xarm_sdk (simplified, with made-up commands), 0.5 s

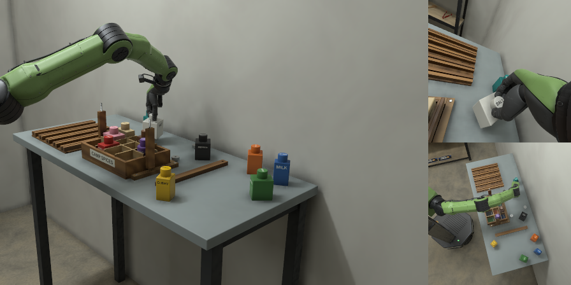R 571 -462 108, 0 3 -100, 90 43 1, 24, tips 15 26 125, 24 64 125, 7 65 125, -10 42 57. Base. Camera -1040 -864 557, 94 10 -32, 12 -99 4
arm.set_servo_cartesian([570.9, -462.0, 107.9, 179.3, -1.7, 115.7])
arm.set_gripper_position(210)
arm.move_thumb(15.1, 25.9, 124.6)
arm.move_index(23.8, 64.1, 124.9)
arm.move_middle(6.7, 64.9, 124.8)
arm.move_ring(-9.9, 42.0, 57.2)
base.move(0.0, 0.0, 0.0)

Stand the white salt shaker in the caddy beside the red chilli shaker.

arm.set_servo_cartesian([552.7, -432.1, 150.2, 179.9, -0.6, 132.8])
arm.set_gripper_position(76)
arm.move_thumb(16.1, 37.5, 121.6)
arm.move_index(22.7, 58.7, 124.0)
arm.move_middle(5.6, 58.9, 122.9)
arm.move_ring(-9.9, 42.8, 56.0)
